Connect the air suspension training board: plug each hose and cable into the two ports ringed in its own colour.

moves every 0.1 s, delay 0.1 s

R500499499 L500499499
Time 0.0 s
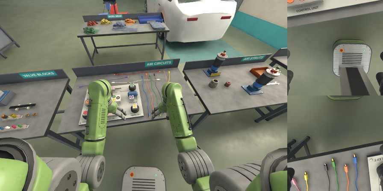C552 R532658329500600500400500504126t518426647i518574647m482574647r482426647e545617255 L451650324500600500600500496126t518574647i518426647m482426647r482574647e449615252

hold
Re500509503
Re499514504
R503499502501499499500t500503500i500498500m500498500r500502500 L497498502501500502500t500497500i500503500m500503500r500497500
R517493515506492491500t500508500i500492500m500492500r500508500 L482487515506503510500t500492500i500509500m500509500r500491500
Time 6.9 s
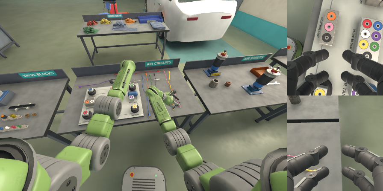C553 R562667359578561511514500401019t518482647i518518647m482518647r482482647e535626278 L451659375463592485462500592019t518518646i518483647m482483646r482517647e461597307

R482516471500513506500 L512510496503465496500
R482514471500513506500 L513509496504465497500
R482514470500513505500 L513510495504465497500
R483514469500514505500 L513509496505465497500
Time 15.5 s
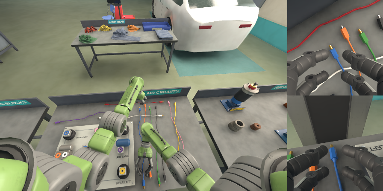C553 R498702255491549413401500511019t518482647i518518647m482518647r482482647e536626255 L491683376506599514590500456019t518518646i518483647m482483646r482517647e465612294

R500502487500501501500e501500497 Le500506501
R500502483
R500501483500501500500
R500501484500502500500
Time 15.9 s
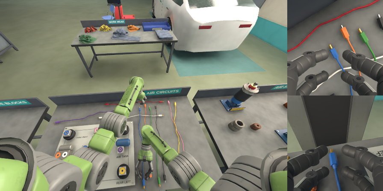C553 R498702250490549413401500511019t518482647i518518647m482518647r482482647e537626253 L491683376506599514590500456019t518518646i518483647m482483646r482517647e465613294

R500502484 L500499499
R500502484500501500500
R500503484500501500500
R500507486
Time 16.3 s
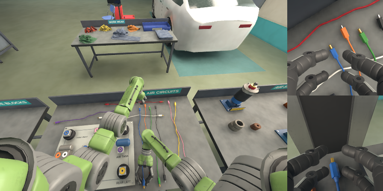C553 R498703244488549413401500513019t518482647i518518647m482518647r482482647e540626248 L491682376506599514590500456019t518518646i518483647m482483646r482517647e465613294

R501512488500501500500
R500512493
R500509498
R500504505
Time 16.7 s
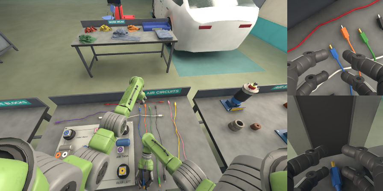C552 R498707240487549413401500514019t518482647i518518647m482518647r482482647e541628246 L491682377506599514590500456019t518518646i518483647m482483646r482517647e465613294

R499501511
R499501513
R499502513
R499501508
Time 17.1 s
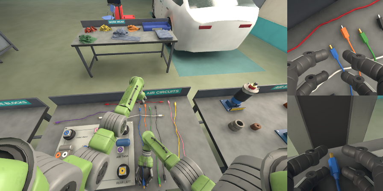C553 R497708245487548413401500515019t518482647i518518647m482518647r482483647e539629249 L491682376506599514590500456019t518518646i518483647m482483646r482517647e465613294

hold
hold
hold
hold
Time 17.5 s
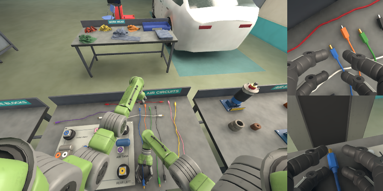C553 R497708246487549414401500514019t518482647i518518647m482518647r482483647e538629250 L491682376506599514590500456019t518518646i518483647m482483646r482517647e465613294

hold
R500501498
R500501497
hold
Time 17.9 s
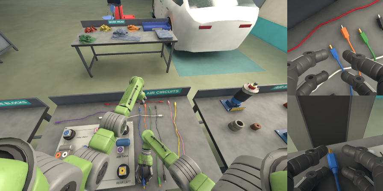C553 R497709246487549414401500514019t518482647i518518647m482518647r482483647e538629250 L491682376506599514590500456019t518518646i518483647m482483646r482517647e465613294

hold
hold
Rm500485496r500503500
Rr500519495
hold
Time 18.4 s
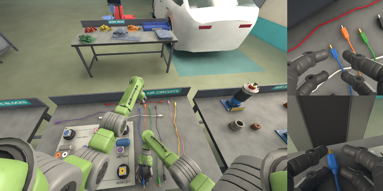C553 R497709246487549414401500514019t518482647i518518647m482512646r482484647e538629250 L491682376506599514590500456019t518518646i518483647m482483646r482517647e465613294

R500500499m500490497
Rm500485494
Rm500479491
Rm500478489
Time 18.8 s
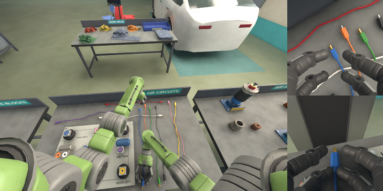C553 R497709246487549414401500514019t518482647i518518647m482509646r482490646e538629250 L491682376506599514590500456019t518518646i518483647m482483646r482517647e465613294

Rm500477487
Rm500477487
hold
hold
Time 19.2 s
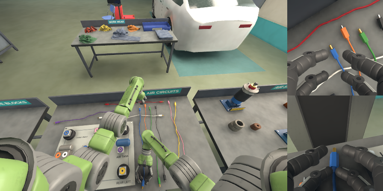C553 R497709246487549414401500514019t518482647i518518647m482508646r482488647e539629250 L492682376506599514590500456019t518518646i518483647m482483646r482517647e465613294

R501496500e503505496 L500502498505499498500e500499501
R500491502501500500500 L499505498511497495500
R501483508506500500500 L497510495519495491500
R502479511511500499500m500498498 L496513493525494489500
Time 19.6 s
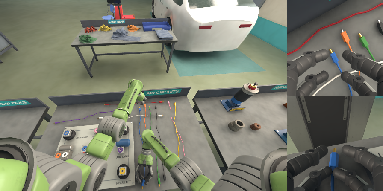C553 R497707246487550414401499514019t518482647i518518647m482503644r482487647e539630248 L491684376511597524591500459019t518518646i518483647m482483646r482517647e463615289

R503481510516501497500m500498497 L496514491529493489500
R504487505520501496500m500497496 L496514492531492490500
R504489502522501496500m500493494 L497517492530490491500
R503490500522500497500m500489494 L499518492529488492500
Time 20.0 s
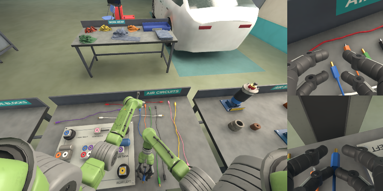C552 R499700251489570430401500516019t518482647i518518647m482507644r482490647e546625240 L490690375519577561595500469019t518518646i518483647m482483646r482517647e457630267

R499493501518499498500m500484493 L502521492525488494500
R495497503513499498500 L505523492520489496500
R494499503507499499500 L505521494514492497500
R496500502503499500500 L504518497508496498500
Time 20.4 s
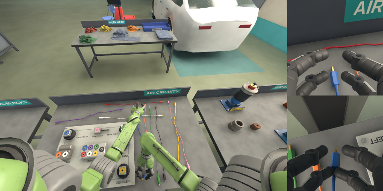C552 R498698253492585448401500515019t518482647i518518647m482506644r482489647e553622232 L490698373512553584599500486019t518518646i518483647m482483646r482517647e454640254

L502511499
L500504499
hold
hold
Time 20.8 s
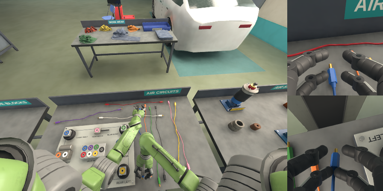C552 R498698253492586449401499514019t518482647i518518647m482505644r482489647e553623231 L491702373511549587599499488019t518518646i518483647m482483646r482517647e454643253

hold
hold
R500500500501500500500
L499500501
hold
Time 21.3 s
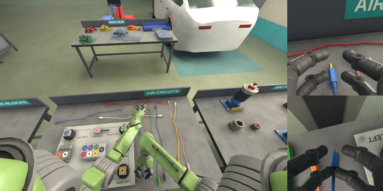C552 R498698253492586450401499514019t518482647i518518647m482505644r482489647e553623231 L491702373511549587599500488019t518518646i518483647m482483646r482517647e454643253

hold
hold
L500503496501501500500
L500507493501502500500
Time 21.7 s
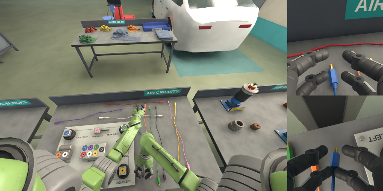C552 R498698253492586450401499514019t518482647i518518647m482505644r482489647e553623231 L491702373511549587599500488019t518518646i518483647m482483646r482517647e454643253

L499512494
L499514497500501500500
L500513498
L500509499
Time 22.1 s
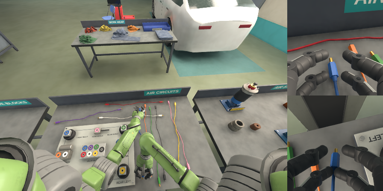C552 R498698253492586450401499514019t518482647i518518647m482505644r482489647e553623231 L491707371513548587599500486019t518518646i518483647m482483646r482517647e454645253

L500505499
hold
hold
L500500499m500509500
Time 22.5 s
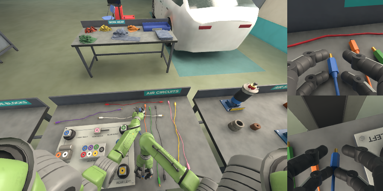C552 R498698253492586450401499514019t518482647i518518647m482505644r482489647e553623231 L491709371513548587599500485019t518518646i518483647m482483646r482517647e454645254

Lm500519495r500481495
Lm500520494
Lm500521491
Lm500521489
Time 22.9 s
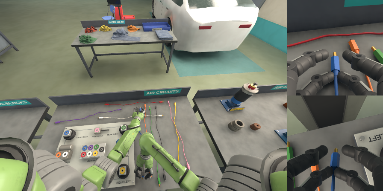C552 R498698253492586450401499514019t518482647i518518647m482505644r482489647e553623231 L491709371513548587599500485019t518518646i518483647m482492646r482510646e454645254

Lm500523487
hold
hold
Lm500523487
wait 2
R503495507503498499500
R506490516506495499500e498500501 L500500499
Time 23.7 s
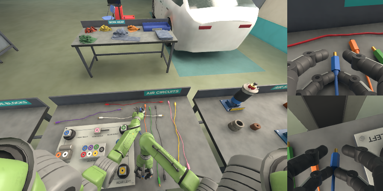C552 R498698253492586450401499514019t518482647i518518647m482505644r482489647e553623231 L491709371513548587599500485019t518518646i518483647m482493646r482511646e454645254

R509484528510491499500e497501502 L500499498
R512479537513488498500e497501502 L500497497
R511474542516487499500 L499491492499502500500
R508472543517488499500 L498484487498505500500
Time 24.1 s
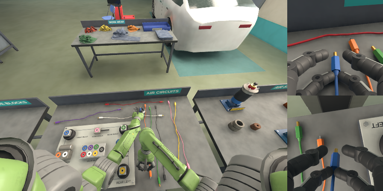C552 R501692264499592461400499503019t518482647i518518647m482505644r482489647e552622232 L491709371513549586599500485019t518518646i518483647m482493646r482511646e454645253

R505470542517489500500 L497482479497509501500
R503468542516489500500e494502506 L496483474496511501500e494489488
R499466543516491500500 L495486471496512501500
R495465542516493501500 L496489472496513501500
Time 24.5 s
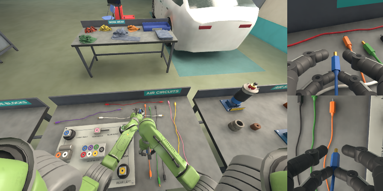C552 R504680283503599484401501486019t518482647i518518647m482505644r482489647e551622233 L490703363521553582597500475019t518518646i518483647m482493646r482511646e450640245

R491463541516494502500 L497492472495514502500
R488463540516495502500 L499492473495515502500
R486461540516497502500 L501493472495515502500
R483460539515498502500 L503493472494515503500
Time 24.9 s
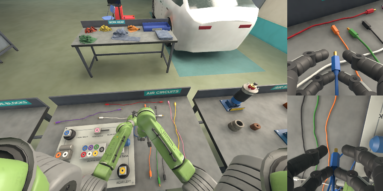C552 R501666302501600506403502478019t518482647i518518647m482505644r482489647e546622239 L488699351535559573590500457019t518518646i518483647m482493646r482511646e447637235

R480460537514499502500 L507493474494515504500
R477460535514500501500 L512492477493514504500
R474458534514501502500 L518492481493514504500
R473458534514501502500 L524491485493513504500
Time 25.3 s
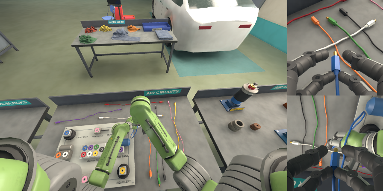C552 R493649318499597526403505477019t518482647i518518647m482505644r482489647e539620248 L491697340546567559579500439019t518518646i518483647m482493646r482511646e447635230

R471459532513502502500 L529492490493511505500
R470459530513503501500e470490525 L533492495493509505500
R470461527512503501500 L533492499494507504500
R473465524510503501500 L531493502495506504500
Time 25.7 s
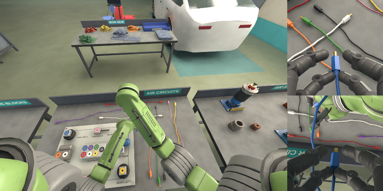C552 R481631333498590543402507481019t518482647i518518647m482505644r482489647e528615258 L503693335549575545569498427019t518518646i518483647m482493646r482511646e447633235

R481474517508502501500 L523494502496504503500
R488484510505501501500 L515496500
R495492503 L507498499
hold
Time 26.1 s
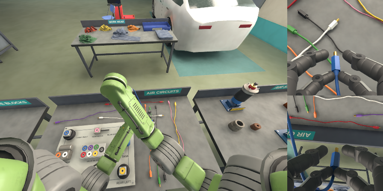C553 R473620341499585553402509485019t518482647i518518647m482505643r482489647e519610264 L513691335548579538565497424019t518518646i518483647m482493646r482511646e450632242

R501500498501500500500
R501500499 Le502485504
Le502485504
hold
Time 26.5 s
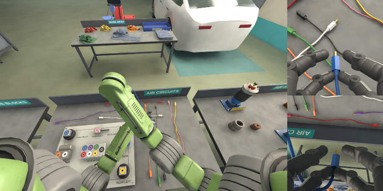C552 R472619342499584554401509485019t518482647i518518647m482505643r482489647e519610265 L513691336549579538565497424019t518518646i518483647m482493646r482511646e450631243

Le502489503
Le502489503
R501499498 L501499498
L502499498
R501499498
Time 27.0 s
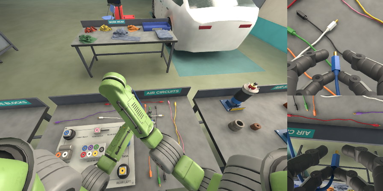C552 R472619342499584554401509485019t518482647i518518647m482505643r482489647e519610264 L513691335548579537565497424019t518518646i518483647m482493646r482511646e450631243

hold
R501499499
hold
R501497499 L500497499
R501490499e499492501 L500491499e501481502
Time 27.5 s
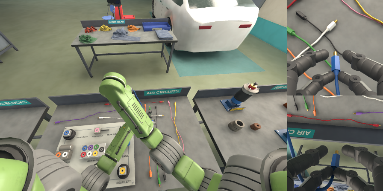C552 R472619342499584554401509485019t518482647i518518647m482505643r482489647e519610264 L514691335548579537565497424019t518518646i518483647m482493646r482511646e450631243

R500482499e499483501 L500483499e501471503
R500478498e500478500 L501478499e501472502
R501481498e500481500 L501481499e501480501
R501487498e500487500 L501487499e501488501
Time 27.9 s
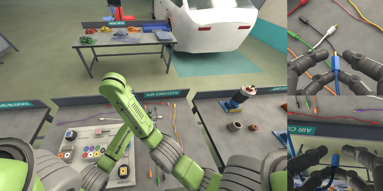C552 R472619342499584554401509485019t518482647i518518647m482505643r482489647e519612264 L514691335548579537565497424019t518518646i518483647m482493646r482511646e450629243

hold
L500499499
hold
hold
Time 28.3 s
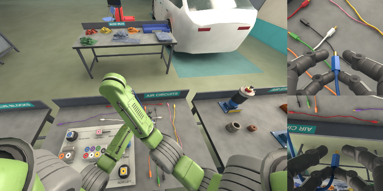C552 R472620342499584554401509485019t518482647i518518647m482505643r482489647e519611264 L514691335548579537565497424019t518518646i518483647m482493646r482511646e450628243

hold
B500502501
R501499499 B499508503
B496517506
B493527510
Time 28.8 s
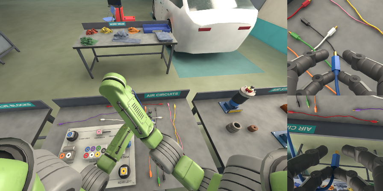C552 R472619342499584554401508485019t518482647i518518647m482505643r482489647e518611264 L513691335548579538565497424019t518518646i518483647m482493646r482511646e449628243

B490536513
B488545516
B486551519
B485556521
